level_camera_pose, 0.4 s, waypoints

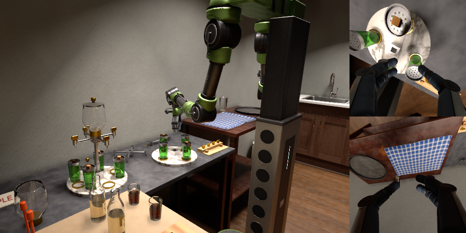R 681 113 1874, -33 87 38, -76 0 -65, 34, tips 0 -26 146, 12 25 147, -12 25 146. L 29 441 1487, 4 98 -18, 36 15 92, 43, tips 0 30 145, 12 -29 147, -12 -29 147. Base. Camera 608, 0 23 97, 100 -2 0
R670528719467587538424500435034t500500500i500500500m500500500 L507610622504598482536515592043t500500500i500500500m500500500 B500500500

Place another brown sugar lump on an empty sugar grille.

R670528719468587538424500435034t500499499m500501500 L546618622506598482551513585043m500499500
